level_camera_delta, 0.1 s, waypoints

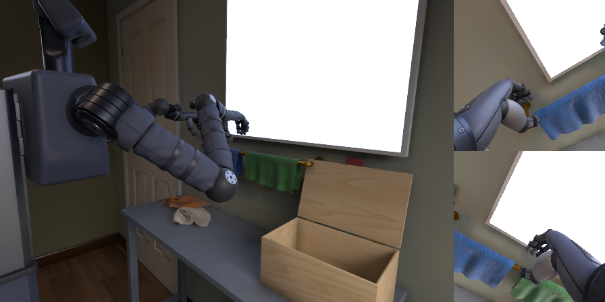R 35 95 1047, 26 87 43, 65 -49 59, 35, tips 15 22 124, 21 72 125, 4 71 125, -13 72 122, -27 75 110. L -120 106 1212, 44 87 22, -64 48 -60, 35, tips 15 -22 125, 21 -72 125, 4 -72 125, -12 -72 122, -28 -75 109. Camera 506, 0 15 99, 100 -1 0

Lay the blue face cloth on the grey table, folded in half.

R496510521500501500499t500500500i500500500m500500500r500500500l500500500 L511505507500500500499t500500500i500500500m500499500r500499500l500500500
